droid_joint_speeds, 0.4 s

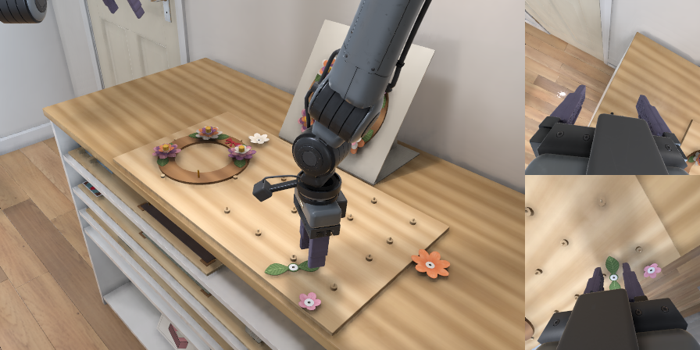R joints -18 80 -74 102 2 -21 134, 13 -471 48, -1 0 -100, -74 -67 0, 37. L joints 5 2 29 99 -53 -75 25, 508 380 222, 45 0 -89, 0 -100 0, 94. Torso joints 788. Base. Camera -539 -684 612, 72 40 -57, 49 -87 0

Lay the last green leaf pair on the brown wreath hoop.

[0.02, -0.11, 0.01, -0.14, -0.03, 0.03, -0.02, 0.61, 0.00, 0.00, 0.00, 0.00, 0.00, 0.00, 0.00, 0.00, 0.000, 0.000, 0.000, 0.000]
